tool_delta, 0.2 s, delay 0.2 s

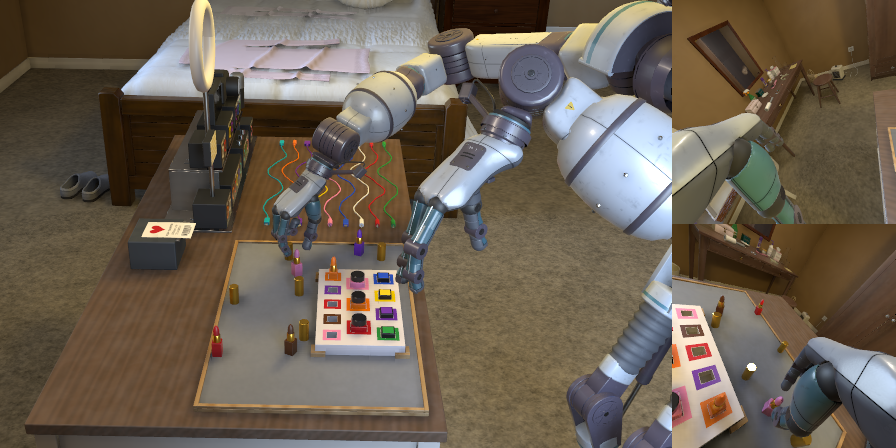R -75 877 1588, 0 100 0, -84 0 -55, 16, tips 22 32 153, 23 83 155, 8 54 93. L 155 530 937, 0 100 0, 74 0 67, 119, tips 22 14 152, 30 -130 154, 6 -130 154. Camera 962, 1 46 89, 100 -2 0

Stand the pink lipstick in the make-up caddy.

R500500536500500501496t500505500i500496500m500499500 L500500500
